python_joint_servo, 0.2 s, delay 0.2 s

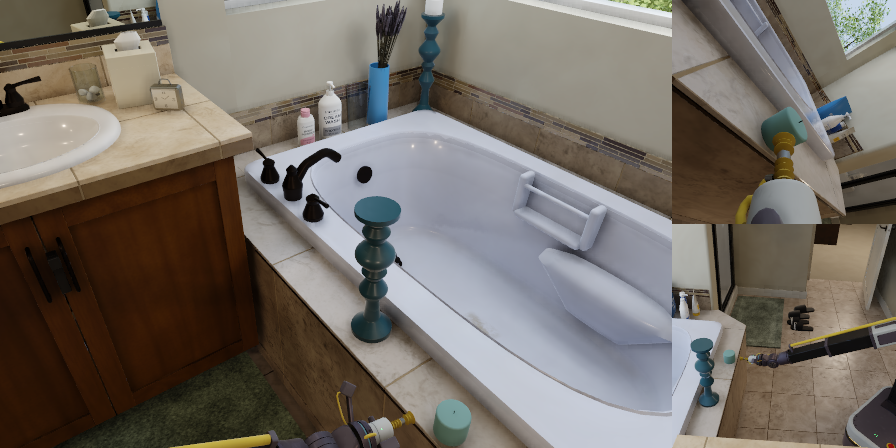R joints 52 63 205 193 -1 22 112, 647 -765 59, 61 -78 -10, -22 -30 93, 40. Torso joints 529. Camera 60 -726 924, 80 14 -58, 18 -98 0
arm.servo_j([0.909, 1.091, 0.205, 0.193, -0.012, 0.377, 1.950])
arm.gripper.move(0.040)
torso.move(0.529)

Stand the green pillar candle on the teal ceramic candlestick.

arm.servo_j([0.913, 1.091, 0.205, 0.193, 0.002, 0.377, 1.937])
